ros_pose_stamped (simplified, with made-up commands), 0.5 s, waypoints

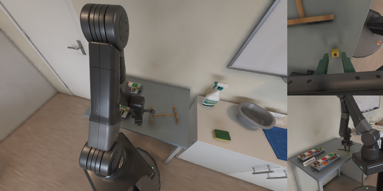R 154 -266 48, 0 0 -100, -73 69 0, 31. Base. Head -43 50. Camera -114 -55 737, 47 -44 -76, -69 -73 0
pose: {position: {x: 0.1543, y: -0.2655, z: 0.0483}, orientation: {x: 0.396, y: -0.918, z: 0.000, w: 0.000}}
gripper: {position: 0.0315}
base: {forward: 0.0000, left: 0.0000, turn_left: 0.000}
head: {pan: -0.757, tilt: 0.869}

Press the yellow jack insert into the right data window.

pose: {position: {x: 0.1552, y: -0.2654, z: 0.0336}, orientation: {x: 0.400, y: -0.917, z: -0.001, w: 0.000}}
base: {forward: -0.0001, left: -0.0001, turn_left: 0.000}
